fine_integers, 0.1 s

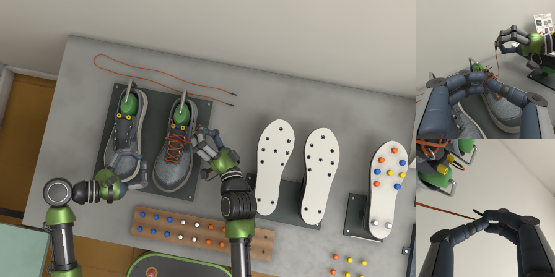R 672 15 212, 65 74 17, -55 30 78, 0, tips 0 -4 129, 12 5 131, -12 4 130. L 566 145 198, 78 -58 -24, -62 -76 -17, 3, tips 0 11 129, 12 -9 130, -12 -9 131. Base. Camera 489 -66 1452, 13 4 -99, 19 -98 -1
67186,1526,21231,494,15629,14369,0,0,-374,12885,1151,490,13147,-1151,364,13046,56619,14541,19751,20813,-9028,17314,320,0,1091,12940,1151,-936,13049,-1151,-943,13052,0,0,0

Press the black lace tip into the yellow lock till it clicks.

69067,4920,18276,-17,15633,13903,0,0,-92,12730,1152,113,12964,-1151,146,12961,58077,13273,16800,22003,-7274,15704,310,0,1133,12983,1152,-963,13014,-1151,-917,13047,-14,3,1
